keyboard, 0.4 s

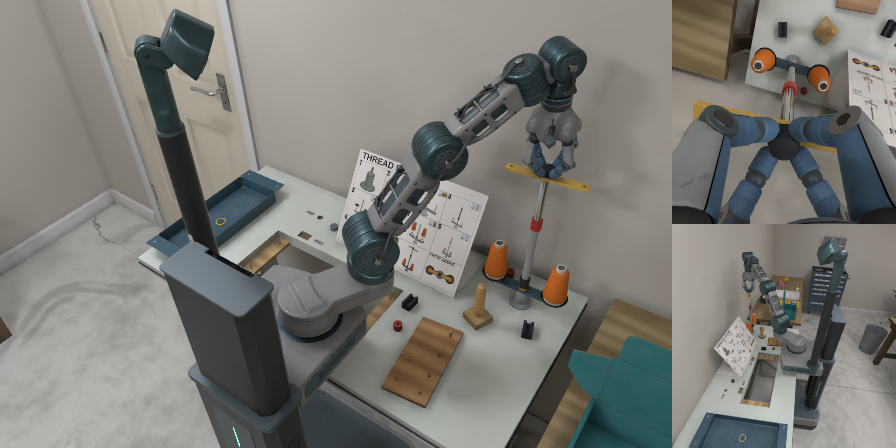R 423 759 1052, 8 100 2, -40 1 92, 22, tips 0 -20 156, 19 0 156, 0 21 156, -21 0 157. Base. Camera 1206, -4 65 76, 100 7 0

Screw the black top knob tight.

> i3 e47 j1 x15
